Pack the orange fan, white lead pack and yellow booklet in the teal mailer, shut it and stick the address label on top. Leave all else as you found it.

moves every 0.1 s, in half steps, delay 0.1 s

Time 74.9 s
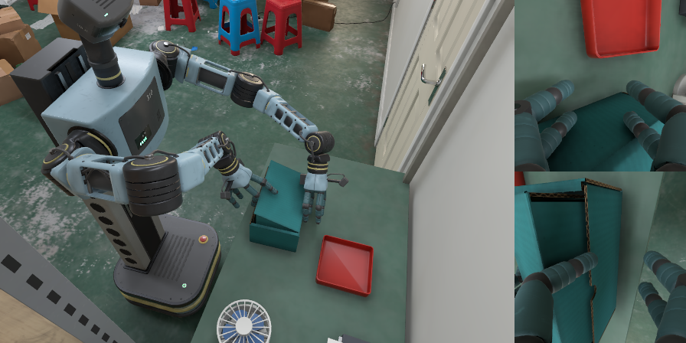C551 R497704391541591489412542523044t519490629i519550632m481550632r481427627e454616334 L545713383498580440469443424050t519533631i519467631m481467631r481533631e491661469

R480500507513500550500
R489506506510500540500
R495506504507500525500
R496506501
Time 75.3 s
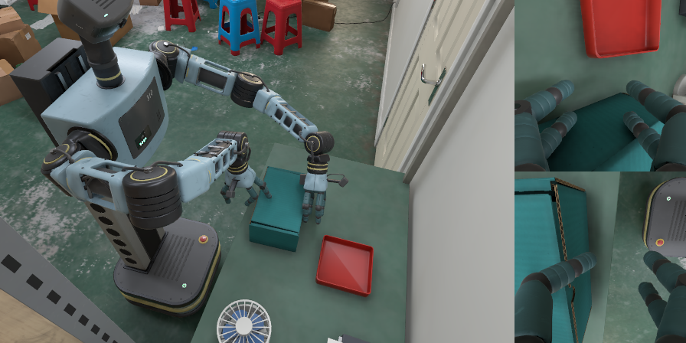C551 R492705393511599497404512525045t519489629i519550632m481550632r481431629e454621331 L545713383498580440469443424050t519533631i519467631m481467631r481533631e491661469

R497504500502500506500
R497500500
R498488501
R498476501
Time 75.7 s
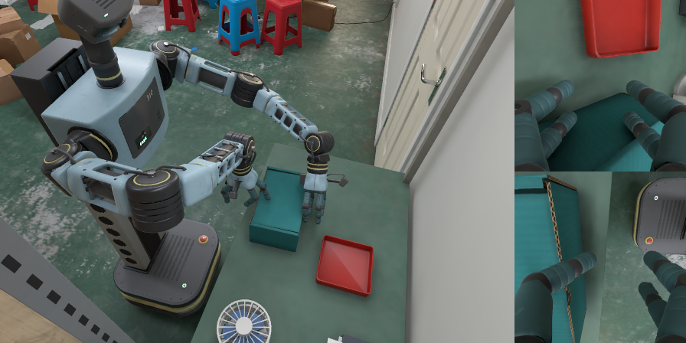C551 R492705393506600499403506525045t519489629i519550632m481550632r481432629e454622331 L545712383498580440469443424050t519533631i519467631m481467631r481533631e491661469

R500460500
R497450500i500501500m500501500e490478497
R497460500m500501499e493480500
Ri500501499
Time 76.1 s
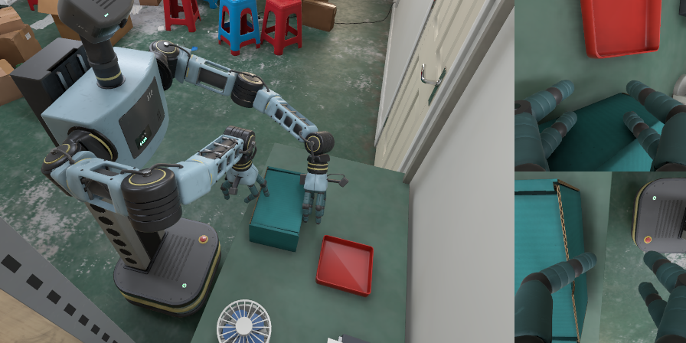C551 R492700393505600499403505525045t519489629i519550632m481550632r481437631e453620330 L545713383498580440469443424050t519533631i519467631m481467631r481533631e491661469

Rm500501499
hold
hold
R498476501t500484502i500494500m500495500r500505500 L520472520500498500500t500494500i500506500m500506500r500494500
